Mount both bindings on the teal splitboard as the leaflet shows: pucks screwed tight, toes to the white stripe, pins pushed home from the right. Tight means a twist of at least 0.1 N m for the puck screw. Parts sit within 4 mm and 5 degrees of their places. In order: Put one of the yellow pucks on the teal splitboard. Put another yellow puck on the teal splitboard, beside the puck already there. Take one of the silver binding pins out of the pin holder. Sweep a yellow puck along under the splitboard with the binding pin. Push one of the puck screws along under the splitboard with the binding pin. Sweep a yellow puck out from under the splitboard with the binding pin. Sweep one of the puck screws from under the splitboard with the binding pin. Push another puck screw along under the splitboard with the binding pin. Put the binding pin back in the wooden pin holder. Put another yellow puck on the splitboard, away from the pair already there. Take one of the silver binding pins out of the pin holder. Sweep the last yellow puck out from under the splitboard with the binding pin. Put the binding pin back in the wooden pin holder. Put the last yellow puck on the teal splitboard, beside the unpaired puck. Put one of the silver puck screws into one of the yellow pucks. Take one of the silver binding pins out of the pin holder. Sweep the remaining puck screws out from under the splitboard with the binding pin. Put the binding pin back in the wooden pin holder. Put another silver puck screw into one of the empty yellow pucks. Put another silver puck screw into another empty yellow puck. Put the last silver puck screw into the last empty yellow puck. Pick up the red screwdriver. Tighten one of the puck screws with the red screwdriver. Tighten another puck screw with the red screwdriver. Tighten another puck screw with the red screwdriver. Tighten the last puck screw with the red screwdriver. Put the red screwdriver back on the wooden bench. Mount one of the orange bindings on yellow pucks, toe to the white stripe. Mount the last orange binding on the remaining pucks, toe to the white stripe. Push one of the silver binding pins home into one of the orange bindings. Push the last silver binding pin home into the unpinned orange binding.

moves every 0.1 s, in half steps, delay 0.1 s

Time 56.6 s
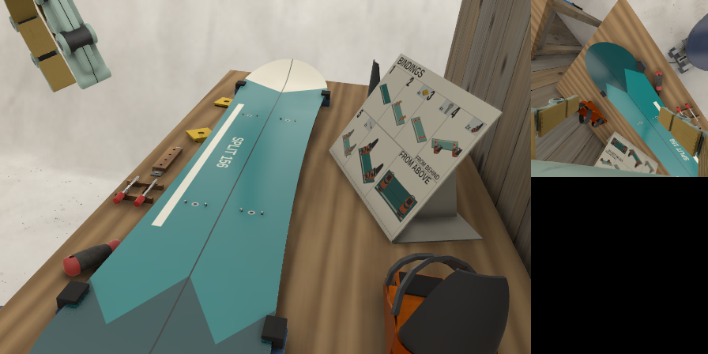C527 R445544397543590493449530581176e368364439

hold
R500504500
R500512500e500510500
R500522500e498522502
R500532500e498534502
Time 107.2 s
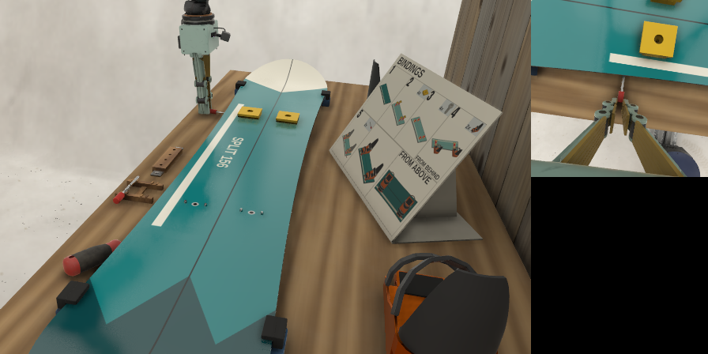C527 R461621605508600498484500401012e371468558

R506498499
R500500500
hold
hold
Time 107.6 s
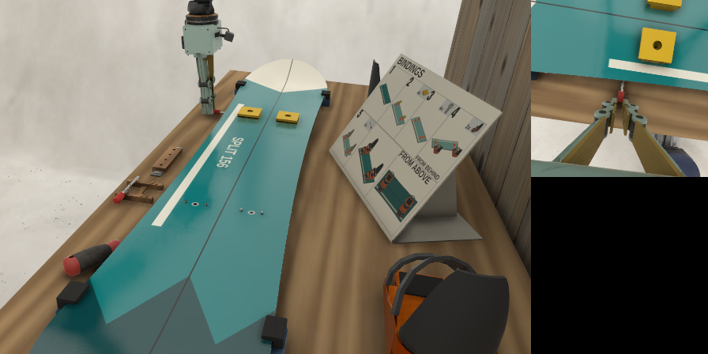C527 R463620605509600499484500401012e372468557

hold
hold
R498500502
R488500514
R478500527
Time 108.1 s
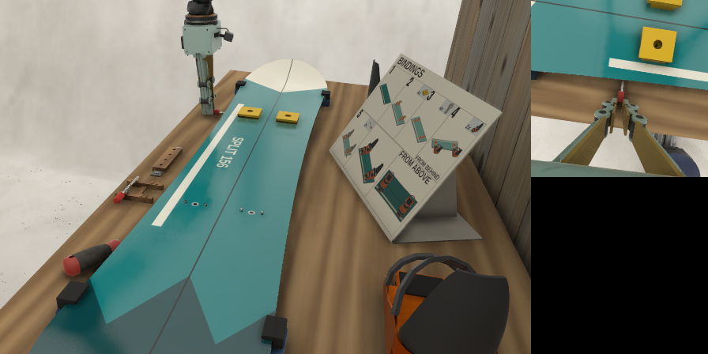C527 R462621605509600499484500401012e372468557

R484500542
R497500548
R511500548
R522500542
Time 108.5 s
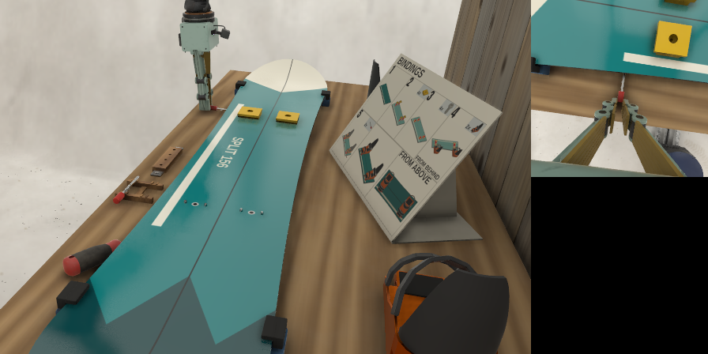C527 R460620614509600498484499401012e370469562

R537500524502502500500
R548500501
R554502490
R550500489
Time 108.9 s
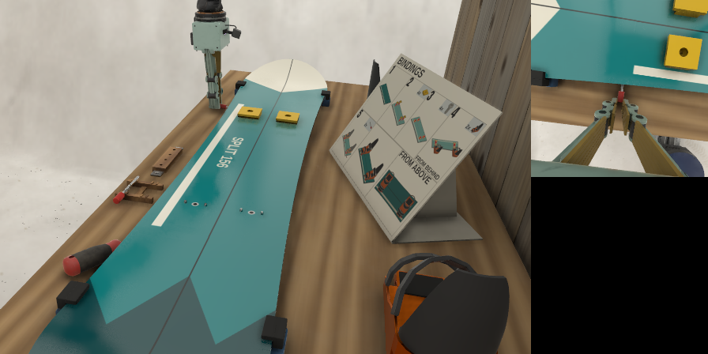C527 R468620618507600498483499401012e374477565

R537502495
R523500495
R507498483500502498500
R498500471500504498500
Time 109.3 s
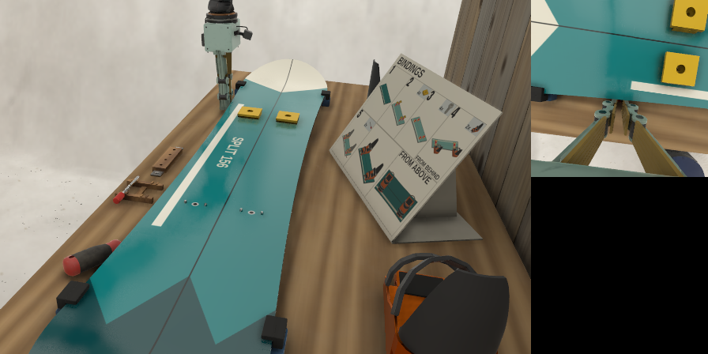C527 R475620616508600498483500401012e379482564

R493498465500506498500
R495500465500506500500
R495500465498506500500
R495500467498508502500
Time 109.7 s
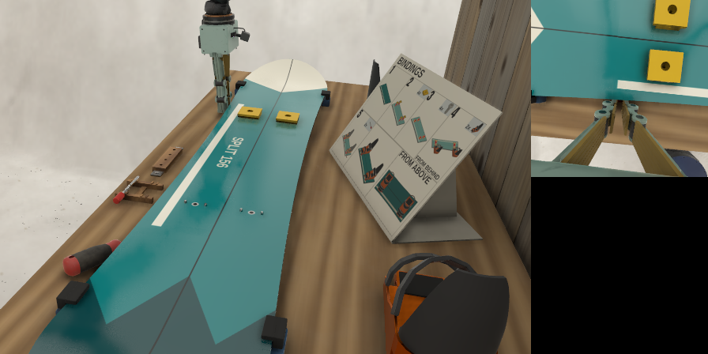C527 R474620609509600499479501402012e378477560

R494500475500516502500
R494498483500524500500
R495500495498534500500
R495498505498540500500
